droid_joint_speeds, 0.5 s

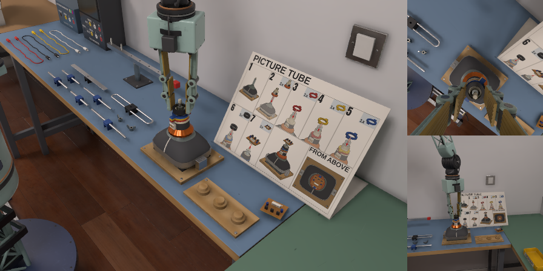R joints -34 32 122 -1 25 -66, 559 352 187, 1 0 -100, 98 18 1, 40. Torso joints 156. Base. Camera 1012 -377 710, -37 71 -60, 88 47 1

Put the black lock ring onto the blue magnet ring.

[0.01, 0.00, -0.01, 0.02, 0.01, 1.53, 0.82, 0.000, 0.000, 0.000, 0.000]
